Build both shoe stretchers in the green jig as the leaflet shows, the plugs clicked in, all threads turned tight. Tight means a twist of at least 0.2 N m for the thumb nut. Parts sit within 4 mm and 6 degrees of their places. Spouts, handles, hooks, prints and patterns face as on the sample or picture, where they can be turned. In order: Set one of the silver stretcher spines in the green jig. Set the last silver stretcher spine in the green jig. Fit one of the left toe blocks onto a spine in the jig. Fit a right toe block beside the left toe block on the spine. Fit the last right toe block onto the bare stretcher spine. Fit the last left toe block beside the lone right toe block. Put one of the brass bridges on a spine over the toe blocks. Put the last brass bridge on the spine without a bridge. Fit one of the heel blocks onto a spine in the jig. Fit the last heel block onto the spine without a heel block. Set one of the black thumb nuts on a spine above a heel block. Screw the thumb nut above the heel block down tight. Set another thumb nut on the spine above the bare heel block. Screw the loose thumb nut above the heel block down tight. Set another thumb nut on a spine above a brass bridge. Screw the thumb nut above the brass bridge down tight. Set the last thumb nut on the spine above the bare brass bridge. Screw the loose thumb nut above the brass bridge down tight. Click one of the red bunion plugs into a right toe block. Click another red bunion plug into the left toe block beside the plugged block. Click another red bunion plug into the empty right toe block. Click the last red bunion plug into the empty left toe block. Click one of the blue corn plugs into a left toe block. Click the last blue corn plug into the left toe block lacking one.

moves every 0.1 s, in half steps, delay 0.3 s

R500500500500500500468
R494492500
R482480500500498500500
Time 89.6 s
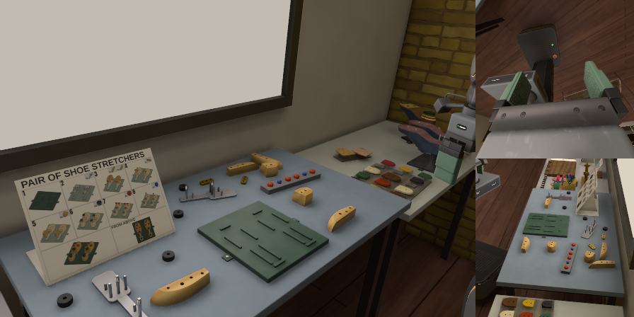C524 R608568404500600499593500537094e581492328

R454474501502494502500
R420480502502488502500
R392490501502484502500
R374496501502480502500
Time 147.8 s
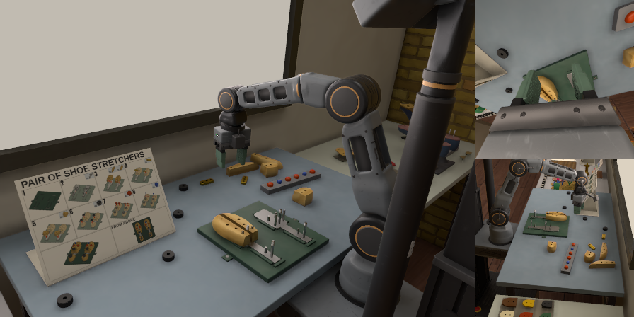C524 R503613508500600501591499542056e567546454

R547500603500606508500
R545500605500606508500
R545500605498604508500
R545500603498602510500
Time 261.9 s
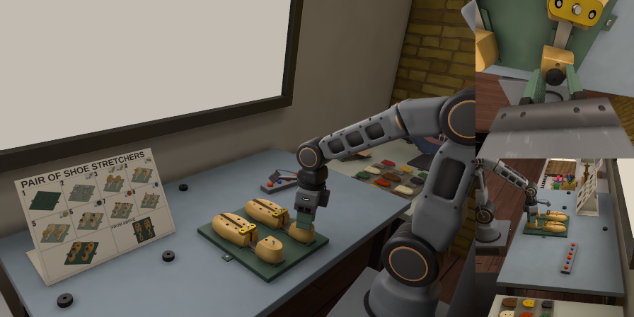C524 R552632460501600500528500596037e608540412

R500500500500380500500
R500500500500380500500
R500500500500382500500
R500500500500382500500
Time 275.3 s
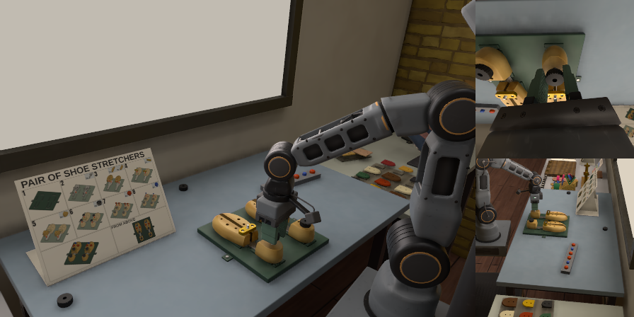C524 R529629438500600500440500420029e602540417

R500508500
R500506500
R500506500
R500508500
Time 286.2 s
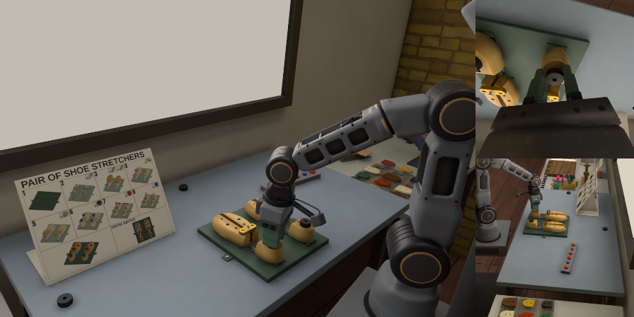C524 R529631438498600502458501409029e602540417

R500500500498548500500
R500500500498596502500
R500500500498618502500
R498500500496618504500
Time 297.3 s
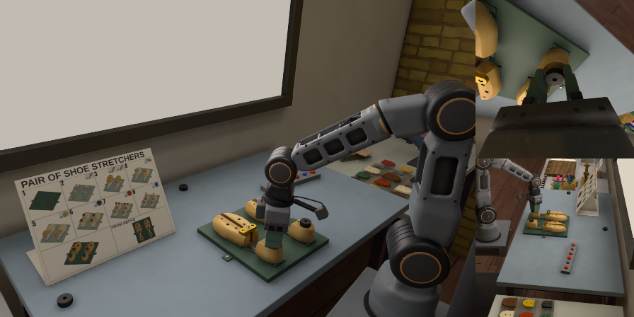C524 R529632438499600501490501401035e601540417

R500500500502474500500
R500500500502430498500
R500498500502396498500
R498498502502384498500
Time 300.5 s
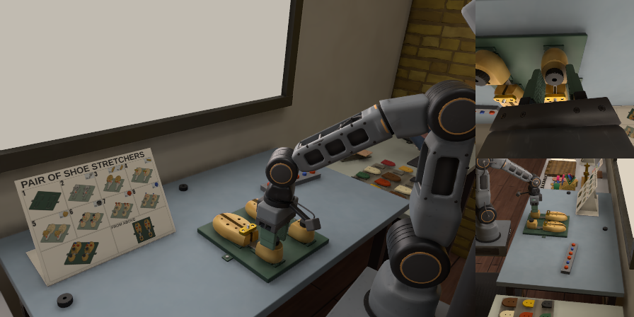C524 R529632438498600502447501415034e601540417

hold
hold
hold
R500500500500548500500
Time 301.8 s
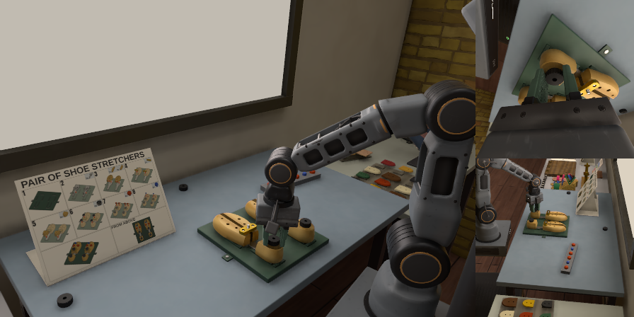C524 R529632438500600502401500513028e601540417

R496500500500620508500
R496500500502620508500
R498500500502620508500
R498500502502620506500
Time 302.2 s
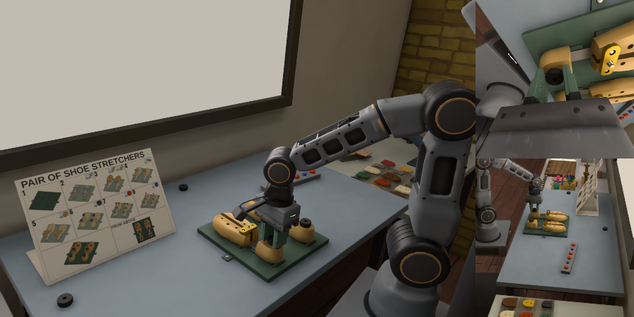C524 R529632438501600501445500583028e600540417

R498500502502620506500
R498500502500620504500
R498500502500620504500
R498500502500618504500
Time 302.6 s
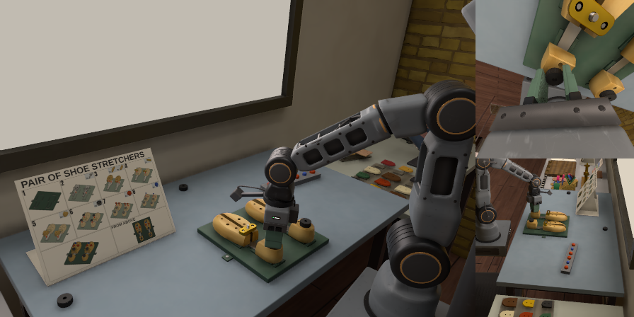C524 R529632438500600501526499597028e601540417

R498500502500620506500
R498500502500620506500
R498500502498618506500
R498500500498618504500
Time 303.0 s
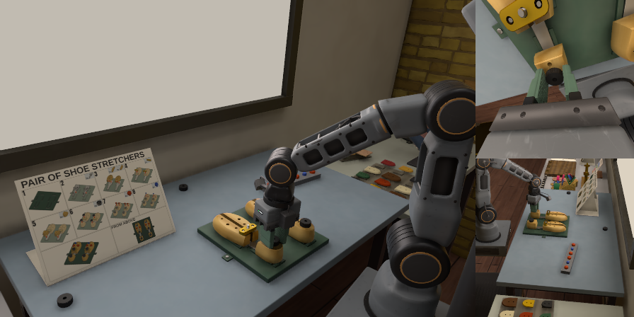C524 R529632438500600502590499544028e601540417

R498500500500620506500
R498500500500620506500
R498500500500620506500
R498500500500620506500
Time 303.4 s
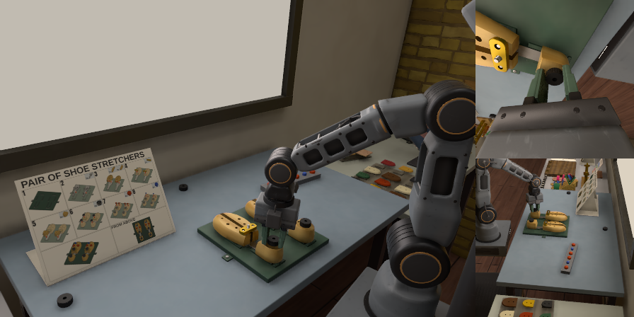C524 R529632438500600502592500462028e601540417

R498500500502620506500
R498500502502612506500
R498500502502572506500
R500500502504530504500
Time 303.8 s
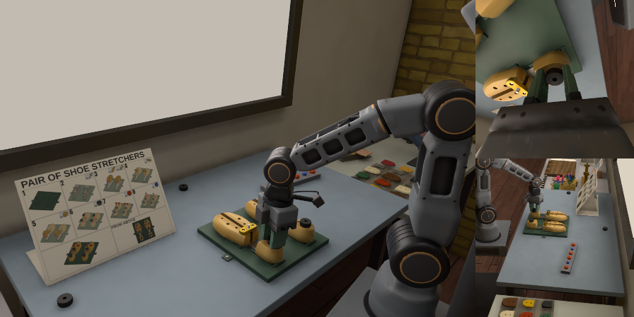C524 R529632438500600501532501405028e600540417

hold
hold
R500500500502500502510
hold
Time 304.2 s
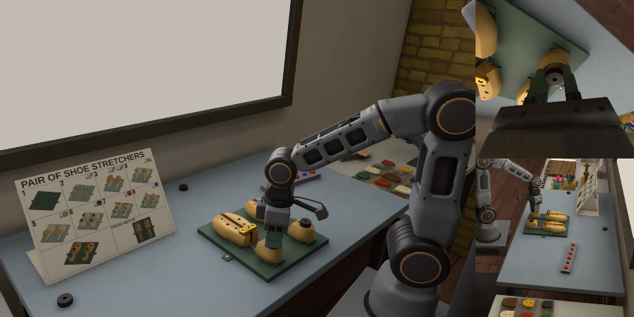C524 R529632438499600501489501401028e601540417

hold
hold
hold
hold
R500500500502492500500
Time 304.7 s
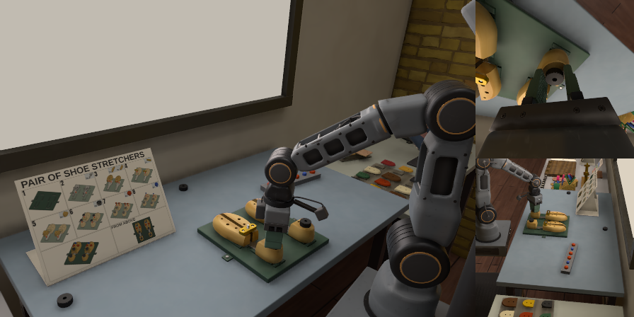C524 R529632438499600501489501401036e601540417

R500500500502452500500
R500500500502408498500
R500500502502386498500
R500500502504382498500
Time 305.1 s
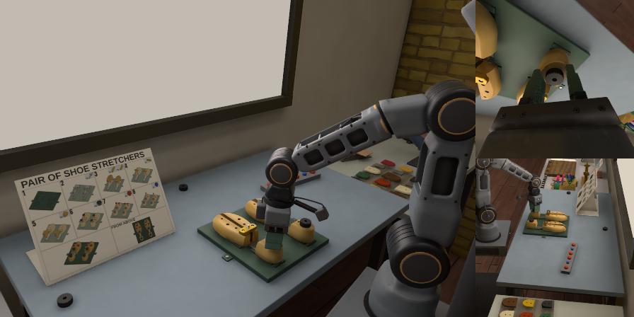C524 R529632438498600502491502400038e601540417

R500498500504382498500
R500498500502380496500
R500500500502380496500
R500502500502382498500
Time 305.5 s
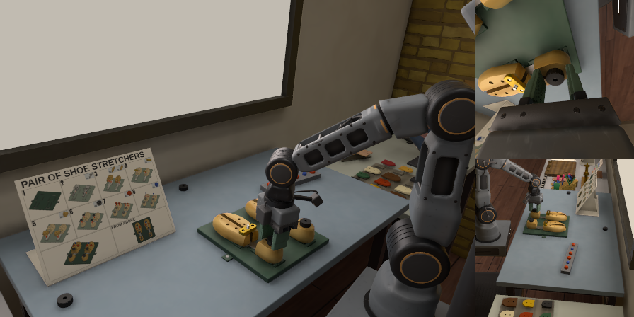C524 R529632438498600502559503420038e601540417

R500500500502380498500
R500500500504380498500
R500500500504380498500
R500500500502382498500
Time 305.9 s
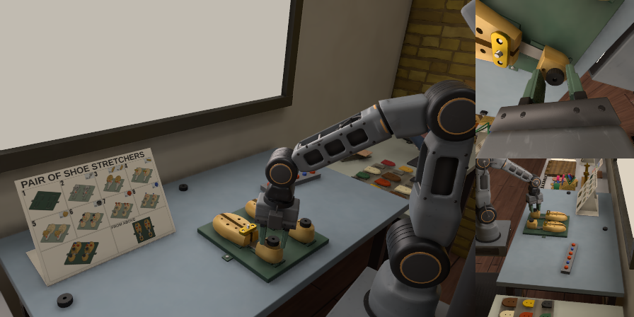C524 R529632438498600502600502492038e601540417

R500500502502380496500
R500500502504380496500
R500500500504380498500
R500500500502380498500
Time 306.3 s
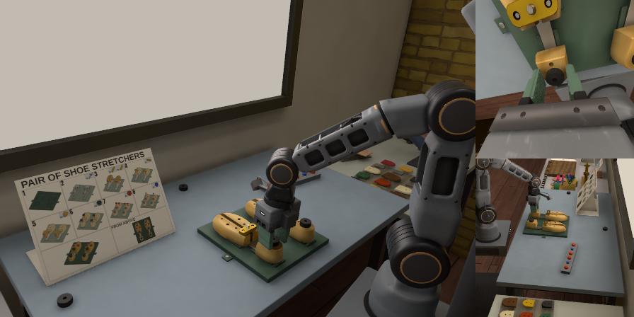C524 R529632438498600502572500569038e601540417

R500500500502382498500
R500500500502382498500
R500498500504382498500
R500498500504382498500
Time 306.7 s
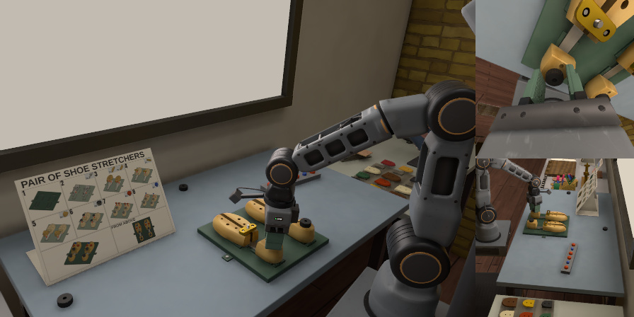C524 R529632438498600502495498600038e601540417

R500500500504382496500
R500500500502380496500
R500500500502380498500
R500500500502382498500
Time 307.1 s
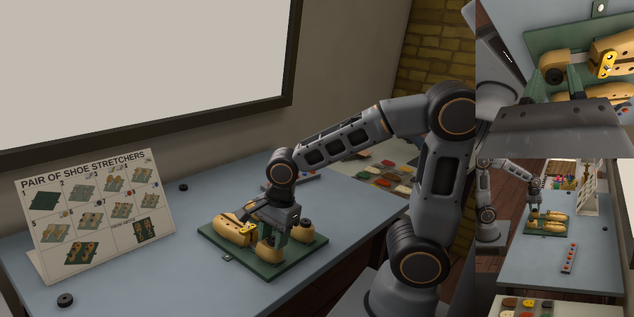C524 R529632438498600502422497562038e601540417

R500500500504382498500
R500500500504380498480
R500500500502382498500
R500500500502390498500
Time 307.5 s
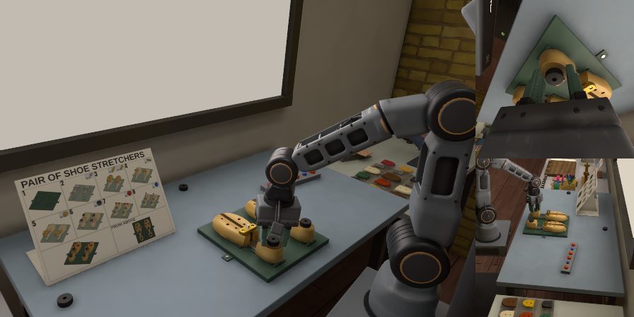C524 R529632438498600502401499483038e601540417

R500500500502428498500
R500500500502470500500
hold
hold
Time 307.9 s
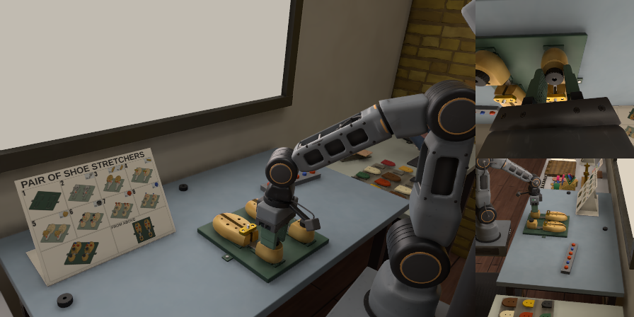C524 R529632438498600502446501416029e601540417

hold
hold
R500500500500548500500
R500500500498596502500
R500500500498618502500
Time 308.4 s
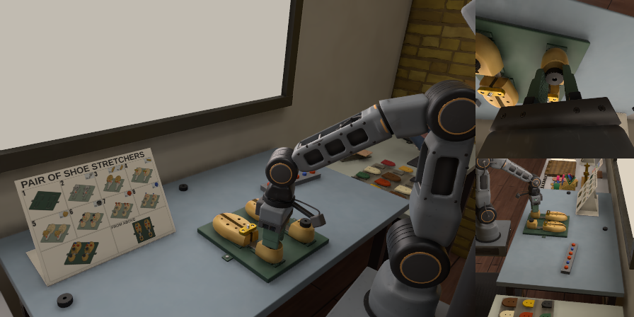C524 R529632438498600502458501409028e601540417

R500500500498618502500
R500500500496618504500
R498500500496618504500
R498500498496620504500
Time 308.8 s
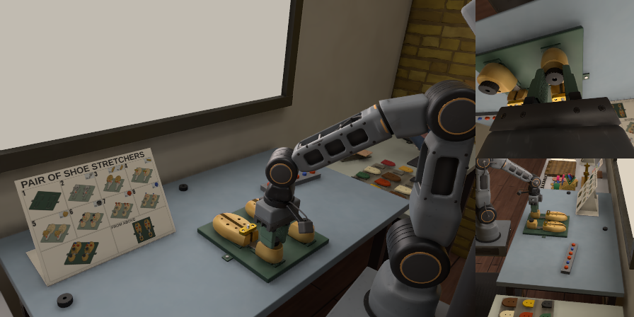C524 R529632438499600503418500443028e601540417

R498500498498618506500
R498500498498618506500
R496500498498620508500
R496500500500620508500
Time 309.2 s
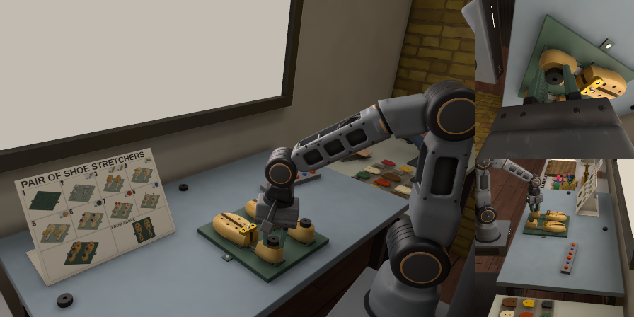C524 R529632438500600502403500524028e601540417

R496500500500618508500
R496500500500618508500
R498500500502622506500
R498500502502620506500
